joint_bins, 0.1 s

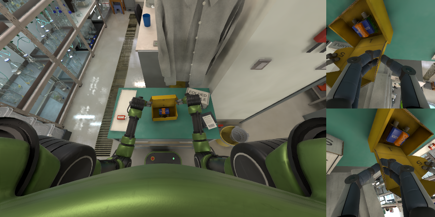R joints -6 -3 108 -12 -67 -104, 549 -127 165, 32 49 -81, -58 78 24, 0, tips 0 -8 143, 12 5 145, -12 8 146. L joints -12 -6 111 -20 -72 -90, 530 116 166, 39 -44 -81, 45 86 -24, 0, tips 0 7 144, 12 -6 146, -12 -9 146. Torso joints 806. Base. Head 0 63. Camera 94 0 931, 45 0 -89, 0 -100 0

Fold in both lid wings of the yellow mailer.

117 127 128 113 114 163 0 128 128 128 128 128 128 128 128 128 117 130 125 117 113 161 0 128 128 128 128 128 128 128 128 128 128 128 128 128 128 128
